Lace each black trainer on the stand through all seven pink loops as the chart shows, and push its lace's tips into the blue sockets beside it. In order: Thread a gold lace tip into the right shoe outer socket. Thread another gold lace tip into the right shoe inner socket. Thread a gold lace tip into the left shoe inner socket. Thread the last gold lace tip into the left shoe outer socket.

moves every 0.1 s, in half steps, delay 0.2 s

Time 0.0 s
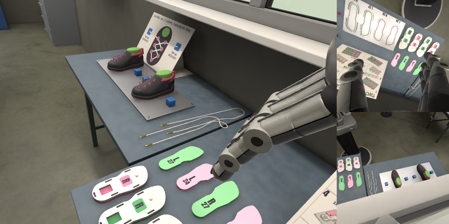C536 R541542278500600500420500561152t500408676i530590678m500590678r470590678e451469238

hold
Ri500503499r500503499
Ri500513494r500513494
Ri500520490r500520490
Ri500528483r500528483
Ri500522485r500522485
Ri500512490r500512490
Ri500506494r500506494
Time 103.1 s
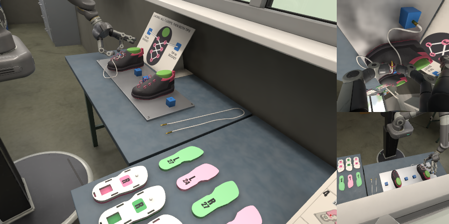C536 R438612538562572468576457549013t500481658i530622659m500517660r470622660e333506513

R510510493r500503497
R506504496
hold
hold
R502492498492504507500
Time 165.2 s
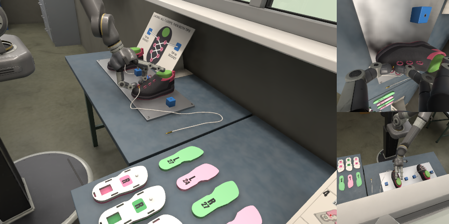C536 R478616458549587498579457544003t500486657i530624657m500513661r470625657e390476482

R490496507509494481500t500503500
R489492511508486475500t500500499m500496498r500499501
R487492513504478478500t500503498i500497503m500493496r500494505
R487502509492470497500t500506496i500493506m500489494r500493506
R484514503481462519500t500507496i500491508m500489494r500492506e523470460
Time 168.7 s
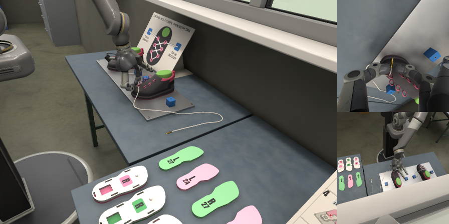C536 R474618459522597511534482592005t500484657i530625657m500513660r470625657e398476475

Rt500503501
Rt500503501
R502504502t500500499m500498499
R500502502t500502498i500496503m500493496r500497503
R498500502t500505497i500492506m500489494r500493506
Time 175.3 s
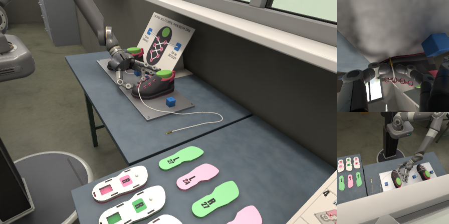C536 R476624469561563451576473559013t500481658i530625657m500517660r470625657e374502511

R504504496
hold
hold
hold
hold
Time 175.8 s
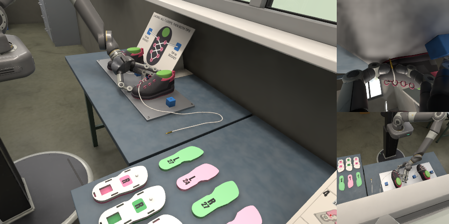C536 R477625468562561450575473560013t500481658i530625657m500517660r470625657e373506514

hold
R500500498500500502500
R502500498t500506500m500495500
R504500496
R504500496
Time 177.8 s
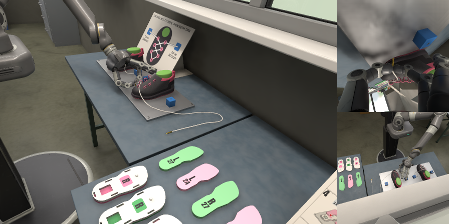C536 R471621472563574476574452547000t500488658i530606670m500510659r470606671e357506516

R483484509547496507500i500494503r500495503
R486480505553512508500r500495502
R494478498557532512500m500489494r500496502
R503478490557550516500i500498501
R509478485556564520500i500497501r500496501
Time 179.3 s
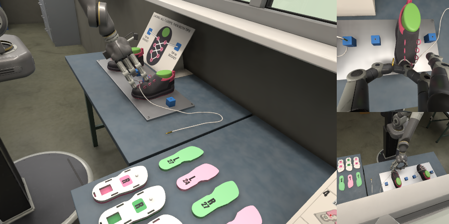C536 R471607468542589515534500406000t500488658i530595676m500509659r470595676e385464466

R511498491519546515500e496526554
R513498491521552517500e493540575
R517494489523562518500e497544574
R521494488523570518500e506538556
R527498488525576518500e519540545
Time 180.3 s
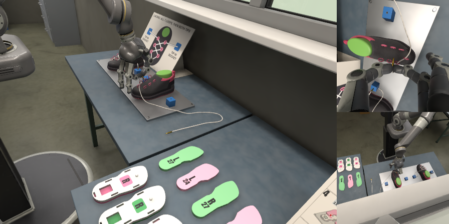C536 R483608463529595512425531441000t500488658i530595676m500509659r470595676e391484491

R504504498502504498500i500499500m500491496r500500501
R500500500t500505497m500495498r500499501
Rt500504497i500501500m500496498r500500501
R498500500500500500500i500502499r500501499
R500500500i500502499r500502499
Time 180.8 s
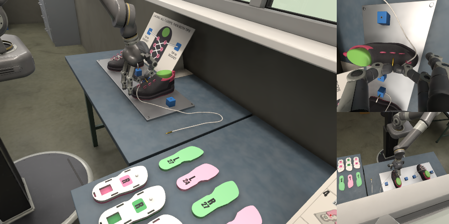C536 R484609462530595513422532446000t500488658i530594676m500510660r470595676e393486492

R504502498500504498500i500502499r500502499
R510504493502508498500
R511504491502506498500
R511506487500504498500
R511506487496502496500
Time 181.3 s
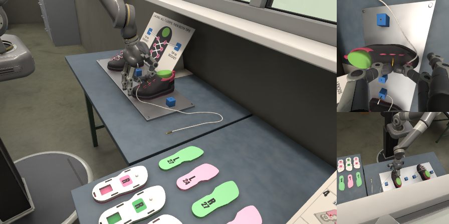C536 R486610461531594512420533450000t500488658i530597675m500510660r470597675e394487492

R511504487494500494500
R509504489
R505502492496500496500
hold
R500500500
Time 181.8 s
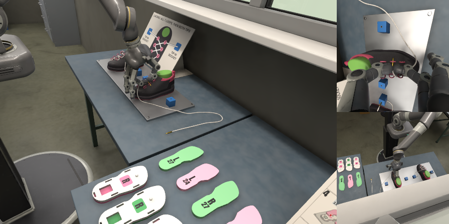C536 R489611458534594508421534449000t500488658i530597675m500510660r470597675e395489493

hold
hold
hold
Rt500502499m500497499
R500498498t500501500m500499500
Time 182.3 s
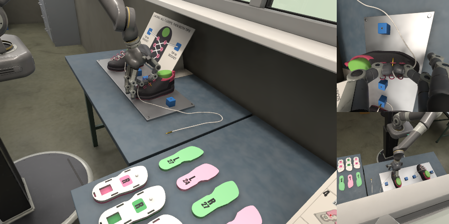C536 R489611458535593508421534449000t500488658i530597675m500510660r470597675e395489493

Rt500498500m500501500
R500496498502500500500t500497500m500503500
R500494494510494503500t500493500i500509495m500507500r500509495
R499492490519488507500i500518490r500517490
R503492486527488512500i500520488r500516490e556490442
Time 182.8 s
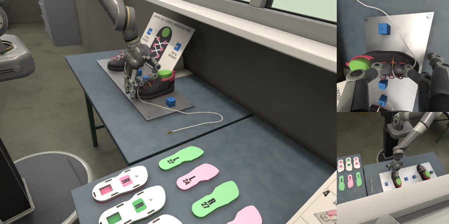C536 R489610458534593511422535448004t500485658i530599674m500512660r470598675e397487491

R505496486535488520500i500517488r500516489e575502432
R509498485538488523500i500510492r500512491
R511500483538488525500i500507494r500510493
R509504485540488527500r500506495
R509514489540486531500
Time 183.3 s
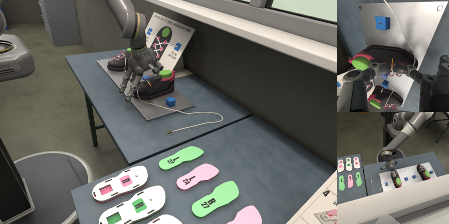C536 R490609454514589542421536451012t500481658i530622659m500517660r470622659e416488471

R511526489538484533500i500501499
R512530493534486532500r500503497
R506524502526490524500
R501518508517494513500
R499510512508498505500
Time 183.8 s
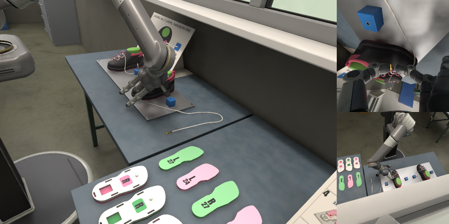C536 R492615453485572568417528451012t500481658i530624657m500517660r470622660e438504449

R499504508
hold
Rt500499500
hold
hold
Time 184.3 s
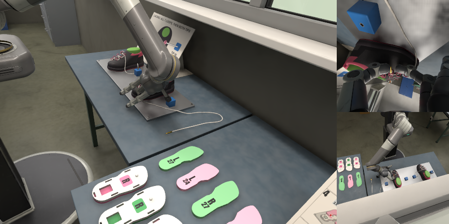C536 R491616455482569570417528452012t500481658i530624657m500517660r470622660e439506448

R502498502509496507500
R504494502521492515500
R504496500529490520500
R502496500532490522500
R500498502525492514500
R498502504515496507500
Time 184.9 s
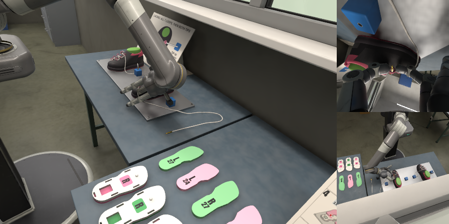C536 R492615455471554579417526451013t500481658i530624657m500517660r470622660e445516435

hold
hold
R496502504t500504500m500497501r500503497
R494504504t500505500m500496501
hold
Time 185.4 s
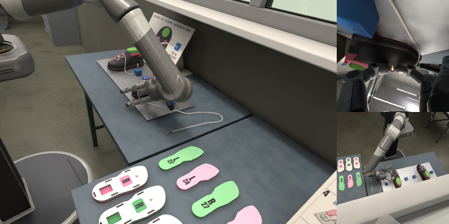C536 R492615455466545583417526451012t500481658i530624657m500516659r470622660e447520431

Rt500499500m500496501
Rm500496500
Rm500495500
R500504500498500504500t500501500m500500501
R504506496494502506500t500503499i500498502m500497498r500502498
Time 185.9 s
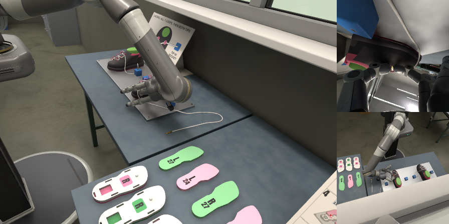C536 R491615455466544583417527452005t500482658i530624657m500510660r470621660e447520431

R509510491486504505500t500505499i500495505m500496498r500499500
R511512489476508502500i500493506m500495497r500498502
R505516490462514495500t500504499i500494505m500496498r500497502
R502510496469512492500t500504501i500504496m500500502r500507493
R500500500t500504501
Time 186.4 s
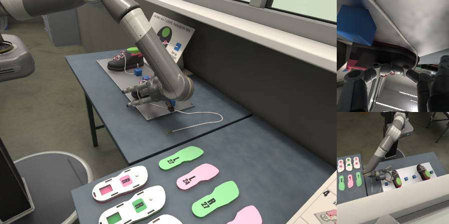C536 R493618453468555577414517453000t500485657i530619662m500506658r470617664e446518439

Rt500504501
Rt500501499m500498499
Rt500502498i500496503m500496498r500504497
R500500500i500495505r500505496
Rt500499499i500497503m500501499
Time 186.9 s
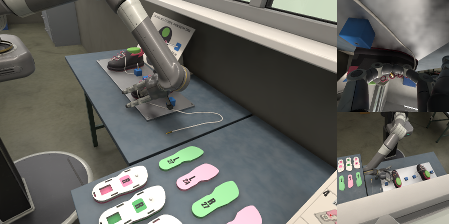C536 R493619453473563573412515454000t500487658i530624657m500507660r470619662e444515442

R500498498t500496500i500502498m500507500r500503497
R500498498t500494500i500504497m500510500r500502498
R500498498496502500500r500502498
R498496500484506497500r500504496
R496492504471512492500
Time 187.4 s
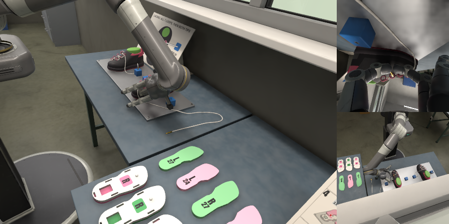C536 R494619452473563573412515454007t500483658i530621660m500514660r470622660e444515443

R493492511461516491500
R493492511461518491500
R495496508473512492500
R496498506486506495500
hold
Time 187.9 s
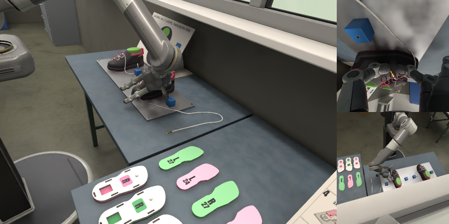C536 R493617454487583555408510463012t500482658i530625657m500517660r470622660e433505463

hold
R500498502510488493500t500499501
R500494502519476485500t500498501
R500494504525470480500
R501494508525472478500
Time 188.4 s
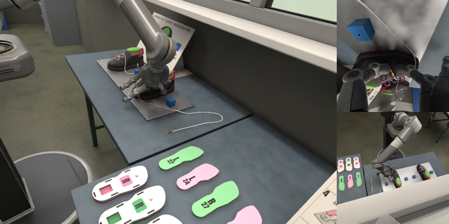C536 R492617454489583555410515459012t500482657i530625657m500517660r470622660e433503461

R501498508517482485500t500499501
R498502506510492493500
hold
hold
R498504504t500503501m500496500r500503497
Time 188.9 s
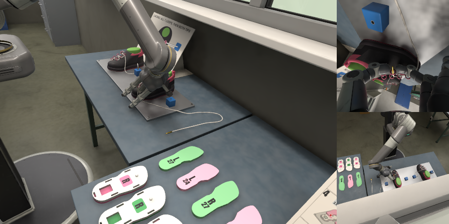C536 R493615456489575566422534448013t500481657i530625657m500517660r470622660e436502453

Rt500504501m500495500
hold
Rt500503501m500495500
Rt500503501m500495500
Rt500503501m500495500
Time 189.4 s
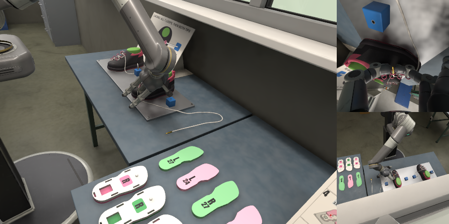C536 R493615456489574566422534448004t500485657i530625657m500513660r470621660e436502453

R500504500t500503500m500496500
R502506496498500502500t500503500
R503510490494506506500t500499500m500499499
R505512488491512511500t500501499i500498502m500496497r500502498
R503518488485516513500t500504497i500493506m500492495r500499501
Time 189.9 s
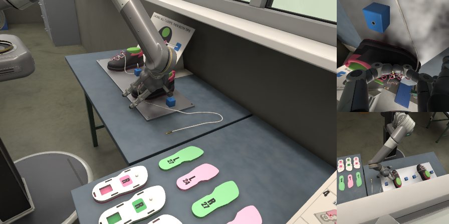C536 R493616455489575565421533448000t500488658i530625657m500508660r470621660e436503453

R501522488481520515500t500507496m500489494r500495504
R499522492483518513500t500506497i500492506m500490495r500493506
R500516494487512509500i500492506m500489494r500492506
R500508496492506505500i500492506r500493505
Ri500492505r500495503
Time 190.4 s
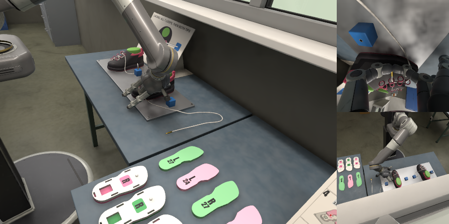C536 R494621452488582556411516458000t500488657i530617664m500507660r470615665e436507459

Ri500492505
Ri500492505r500501499
Ri500492505
Rt500503498i500497501m500494497r500503498
R500500500t500501500i500504498m500499500r500502499
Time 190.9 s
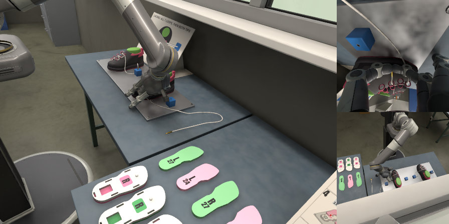C536 R494622451488583555410514459000t500487657i530605672m500507660r470603673e436507460

R500500498t500499500i500506496m500501500
Rt500497500m500503500r500502499
R500496498498502500500t500496500m500504500
R500492500t500493500i500505497m500509500r500505497
R498488504496504502500t500496500i500511493r500512491
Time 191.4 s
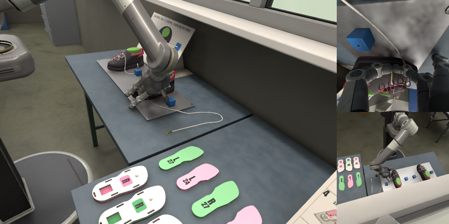C536 R494622451488583555410514459000t500486658i530607670m500508660r470604673e436507460

R497484508494506504500i500512492r500510493
R495482512494506504500t500499500i500511491r500514489
R495486512496504502500i500507494r500513490
R495494508498502502500i500505495r500509493
R496498506
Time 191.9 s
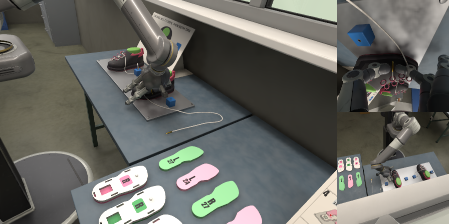C536 R493618453489585551408510463012t500481657i530620661m500516660r470614666e433504464

R498500504i500502498r500505495
Rr500504496
Rt500499501r500504496
hold
hold
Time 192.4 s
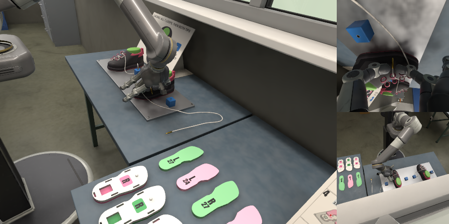C536 R492617454488585551407509464012t500481657i530624657m500516660r470620661e432504465

R500502504t500504501m500495500
Rr500504496
R498502504t500504501
Rt500503501m500495500
Rt500503501m500495500
R498504504500500500500t500503500m500495500
Rt500503500
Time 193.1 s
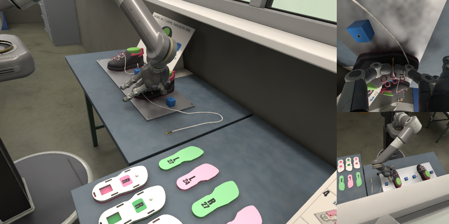C536 R493617454488585551407509464001t500486657i530624657m500510660r470620661e432504465

R498502502t500499500i500500501m500498499
R498500500t500502498i500497503m500493496r500502498
R500498498498500500500t500505497i500493506m500489493r500498502
R503496488492496497500t500505497i500493506m500491494r500494504
R506498477483492493500t500503498i500492506m500494496r500493505
